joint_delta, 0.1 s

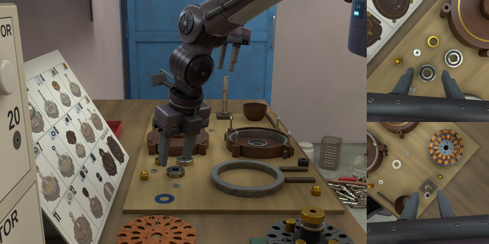R joints 130 74 -129 125 -69 7 -86, 428 -273 1014, 19 18 -96, 71 -71 1, 34. L joints 101 34 -126 87 -46 10 -87, 573 160 892, 16 -20 -97, -79 -61 0, 54. Torso joints 760. Base. Camera 552 954 1214, 0 -96 -29, -100 0 0

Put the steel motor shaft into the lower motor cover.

R418505539493520463487500 L477490496482516494494500 T502 B500500500
